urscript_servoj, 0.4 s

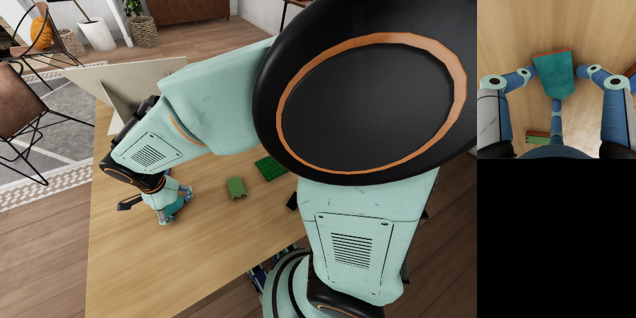R joints -43 10 111 -12 50 75, 325 286 18, 0 0 -100, 91 -43 0, 68, tips 0 -41 146, 36 21 147, -37 21 147. Torso joints 69. Base. Head -26 54. Camera 73 178 522, 52 -26 -81, -44 -90 0
servoj([-0.7493, 0.1788, 1.9304, -0.2093, 0.8722, 1.3110])
rq_move(133)
set_thumb([0.000, -0.041, 0.146])
set_index([0.036, 0.021, 0.147])
set_middle([-0.037, 0.021, 0.147])
set_torso([0.069])
set_base([0.000, 0.000, 0.0000])
set_head([-0.4574, 0.9511])

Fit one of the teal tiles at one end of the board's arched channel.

rq_move(175)
set_thumb([0.000, -0.036, 0.146])
set_index([0.028, 0.016, 0.146])
set_middle([-0.030, 0.017, 0.146])
